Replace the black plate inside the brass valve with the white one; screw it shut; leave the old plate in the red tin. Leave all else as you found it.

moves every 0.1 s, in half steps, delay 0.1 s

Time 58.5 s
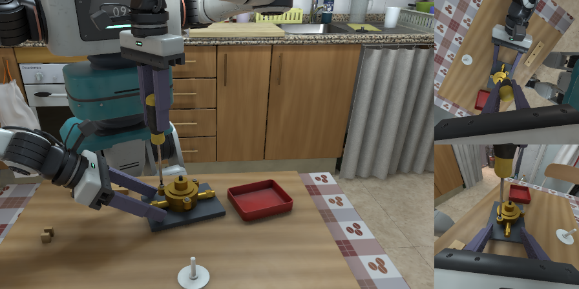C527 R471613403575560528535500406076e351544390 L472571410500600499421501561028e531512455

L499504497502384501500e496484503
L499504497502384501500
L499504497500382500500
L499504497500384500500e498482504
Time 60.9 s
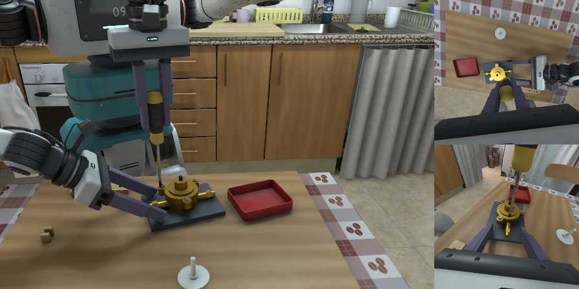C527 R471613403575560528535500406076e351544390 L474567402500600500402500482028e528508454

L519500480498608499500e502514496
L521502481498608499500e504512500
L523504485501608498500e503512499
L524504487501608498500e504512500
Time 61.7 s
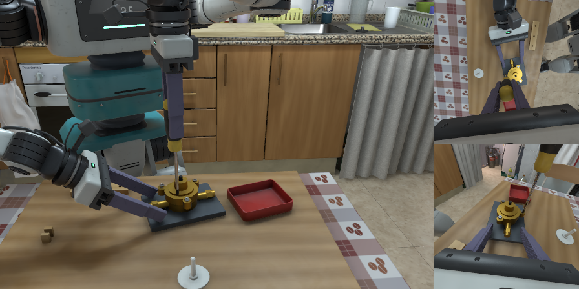C527 R471613403575560528535500406076e351544390 L483568397500600499481501598028e530513454

L516504499500608500500e509508504
L513504502500608500500e509506504
L510502503500608500500
L506502501500606500500
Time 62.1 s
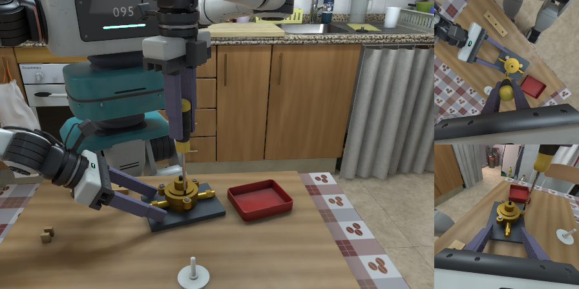C527 R471613403575560528535500406076e351544390 L486569398500600500568500574028e533516456

L503502499500598500500
L501500498500584500500
L499500497500550500500
L501500498500518500500
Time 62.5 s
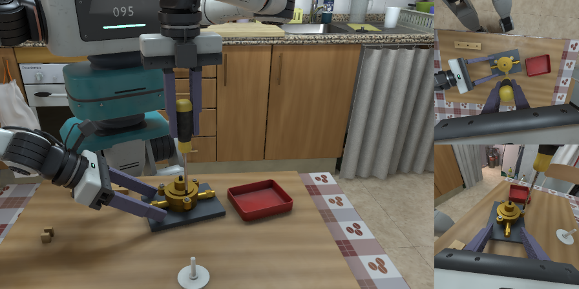C527 R471613403575560528535500406076e351544390 L486569398500600500597500525028e533517455

hold
hold
L499506497
L499510497
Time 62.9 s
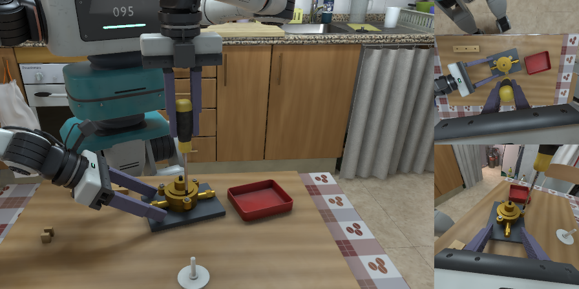C527 R471613403575560528535500406076e351544390 L486570398500600500598500521028e533518455

L501514498e502500501
L501514498500494500500
L501508498500466500500
L500504500500436500500
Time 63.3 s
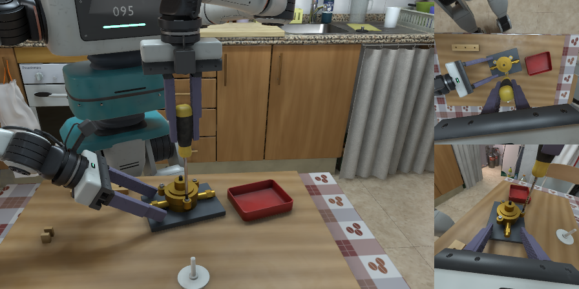C527 R471613403575560528535500406076e351544390 L486572398500600500595500532028e533518455

L501504498500408500500
L501504498500390500500e501494503
L501504498500384500500
L500504500499382502500
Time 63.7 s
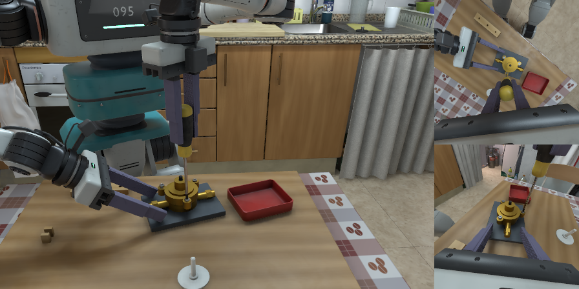C527 R471613403575560528535500406076e351544390 L486572398500600500545500589028e533517455

L500504500499382502500e504492504
L501504498499382502500
L501504498502382501500
L499504497501382503500e498494499
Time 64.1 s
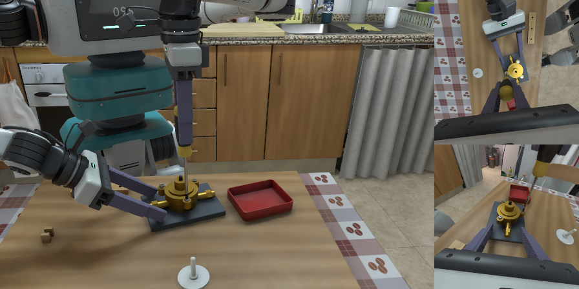C527 R471613403575560528535500406076e351544390 L487572398500600499468501595028e533516456

L500504500499382502500
L500504500499384502500
L499504497499384502500e501490503
L499504497502382501500
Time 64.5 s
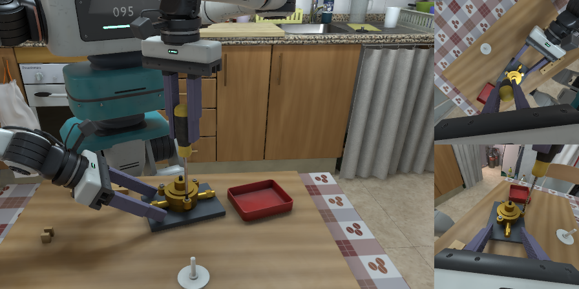C527 R471613403575560528535500406076e351544390 L487571398500600499403500523028e533514456

L499504497500382500500
L501504498499382502500e503492504
L501504498499382502500
L501504498499386502500
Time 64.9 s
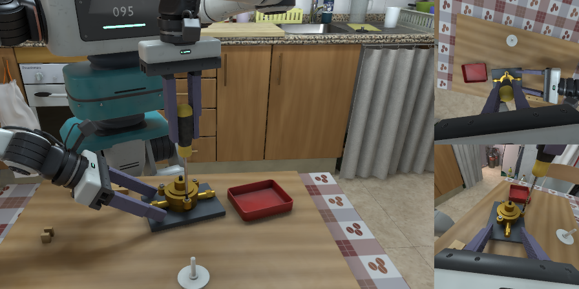C527 R471613403575560528535500406076e351544390 L486571398500600500422500438028e533512457

L499504497500400500500e499492502
L499504497500420500500
L501496498500456500500
L501488498499492502500
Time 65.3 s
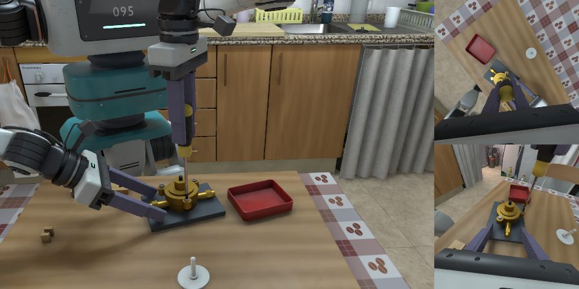C527 R471613403575560528535500406076e351544390 L486571398500600500469500405028e532510457

L501488498499538502500
L500496500500580500500e500500500
L500500500501602498500
L501500498501612498500
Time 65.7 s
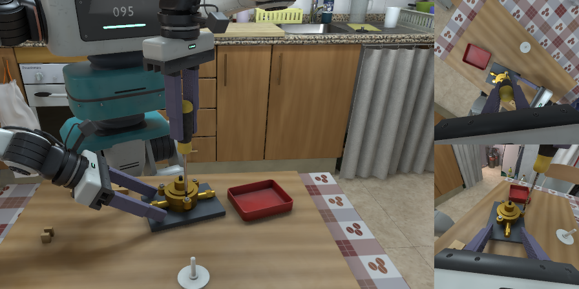C527 R471613403575560528535500406076e351544390 L486570398500600500426500432028e533510457

L501502498500616500500
L501502498500616500500e501508498
L503502499501608498500
L501502498501594498500
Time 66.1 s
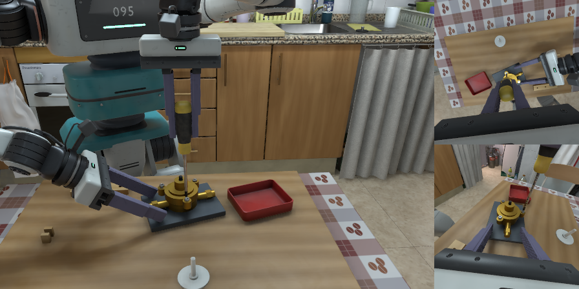C527 R471613403575560528535500406076e351544390 L486570398500600500401500512028e533513456

L500510500500556500500
L500514500500512500500
L501510498500462500500e503498504
L499504497500420500500e499492502
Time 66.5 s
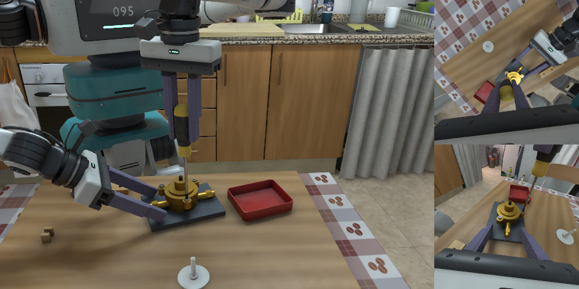C527 R471613403575560528535500406076e351544390 L486571398500600500403501524028e533514456

L499504497499396502500
L501504498499386502500e503492504
L501504498499384502500
L501504498499384502500
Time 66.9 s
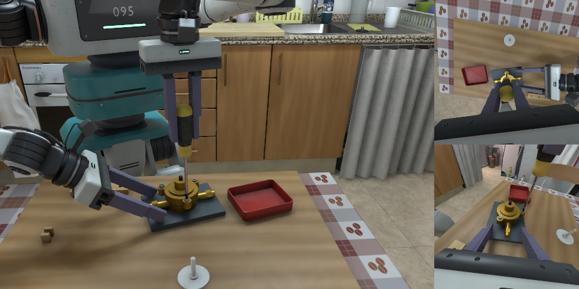C527 R471613403575560528535500406076e351544390 L486571398500600500417500444028e533512456

L499504497500390500500e497490501
L499504497500406500500
L501504498500444500500
L501504498499480502500
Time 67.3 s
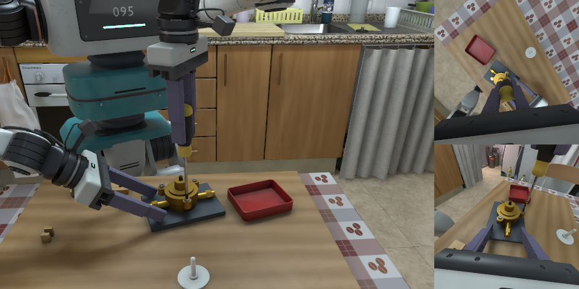C527 R471613403575560528535500406076e351544390 L486571398501600500466500406028e532511456

hold
hold
L499496497500494500500
L501488498500498500500
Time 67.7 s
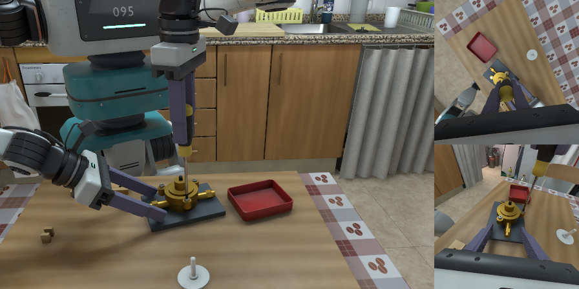C527 R471613403575560528535500406076e351544390 L486571398500600500471500404028e533511457

L501488498500538500500
L501494498500582500500e500500500
L500500500500604500500
L500500500500612500500
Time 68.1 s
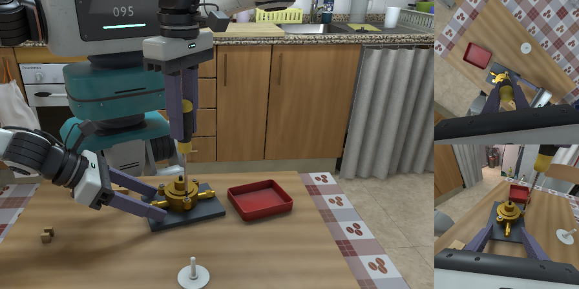C527 R471613403575560528535500406076e351544390 L486569398500600499428499430028e533511457

L501502498501616498500e499510497
L501502498501616498500
L501502498501616498500
L501500498500618500500e504508502
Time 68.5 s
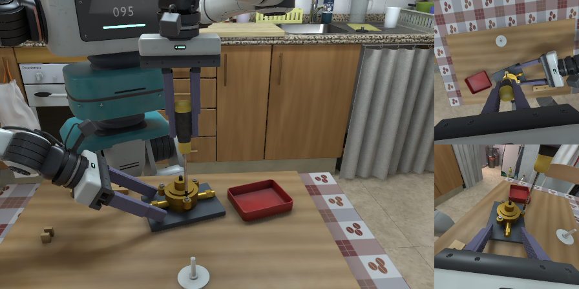C527 R471613403575560528535500406076e351544390 L486570398500600500401500512028e533514456

L503500499500618500500
L503500499501616498500e500504500
L501502498501616498500
L499500497500618500500
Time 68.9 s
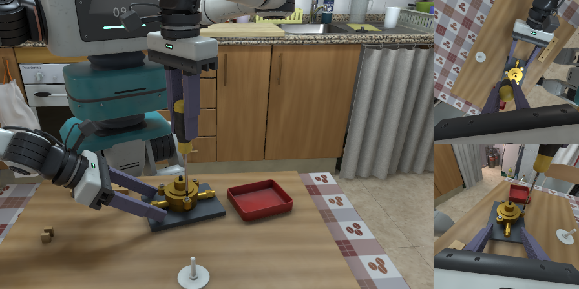C527 R471613403575560528535500406076e351544390 L487570398501600500448501585028e533515456

L499502497500618500500e502504501
L501502498500616500500
L501500498500616500500
L501500498500618500500
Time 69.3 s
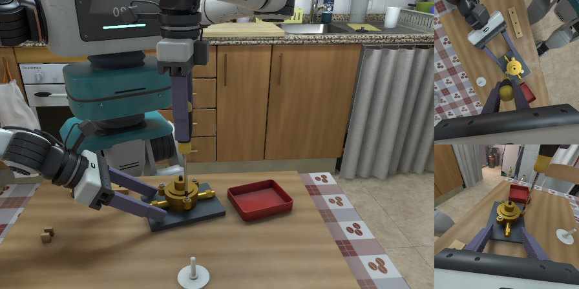C527 R471613403575560528535500406076e351544390 L487570398500600500534500594028e533517455

L500500500500618500500e502504501
L500502500500616500500
L499500497498616499500
L499502497500616500500e498500499
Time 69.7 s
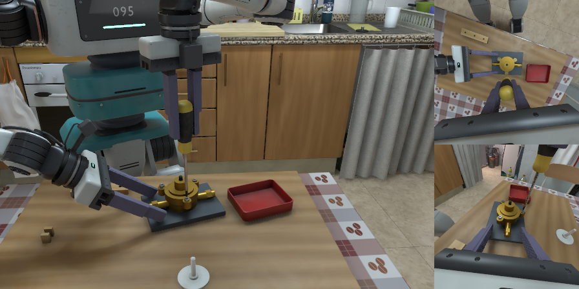C527 R471613403575560528535500406076e351544390 L486570398500600500591500542028e533518455

L501502498501612498500
L501502498500598500500
L500508500500558500500
L500514500500514500500
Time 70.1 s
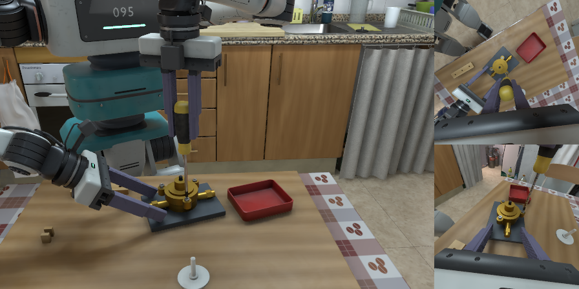C527 R471613403575560528535500406076e351544390 L486570398500600499594500467028e532518455

L501512498500462500500
L501504498500422500500e500498500
L501504498500398500500
L501504498499386502500e502496501
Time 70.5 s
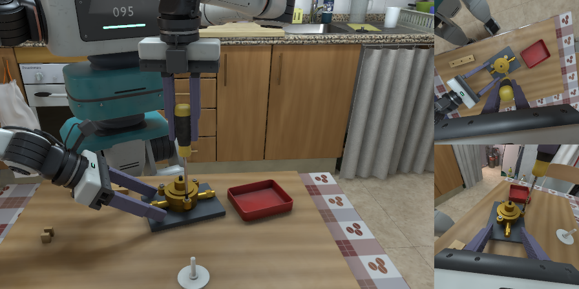C527 R471613403575560528535500406076e351544390 L486571398500600499600500503028e533519455

L501504498499382502500
L501504498500382500500e503496504
L501504498502382501500
L501504498501382503500e500494500
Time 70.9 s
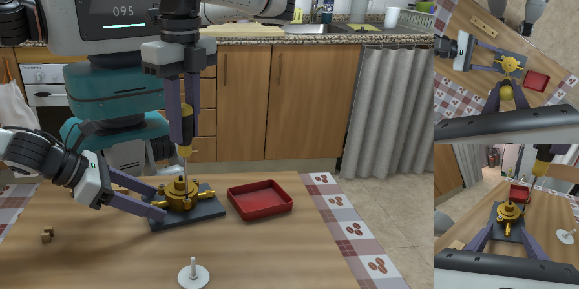C527 R471613403575560528535500406076e351544390 L487571398500600500551500586028e533518455

L500504500499382502500
L500504500500382500500
L499504497502382501500e501496503
L501504498501382503500
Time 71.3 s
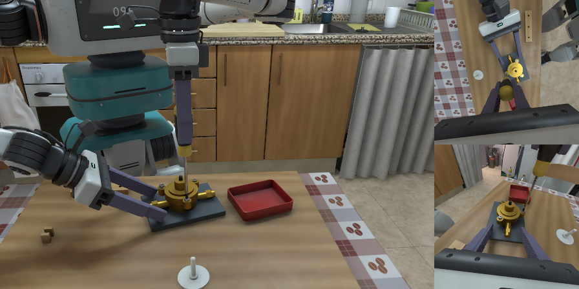C527 R471613403575560528535500406076e351544390 L487571398500600500464500593028e533517456

L500504500499382502500e500492500
L498504499500382500500
L499504497500382500500
L501504498499382502500e503492504
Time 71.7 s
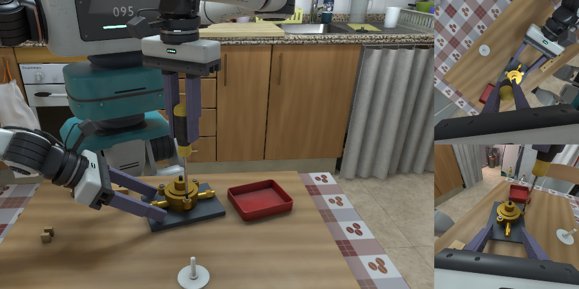C527 R471613403575560528535500406076e351544390 L486571398501600500405501530028e533515456

L501504498499382502500
L501504498499384502500
L499504497499384502500e501490503
L499504497499384502500
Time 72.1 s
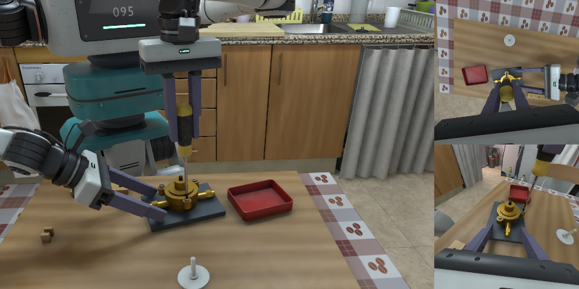C527 R471613403575560528535500406076e351544390 L486571398500600499411500454028e533514456

L499504497499392502500
L501504498499406502500
L501504498499444502500
hold
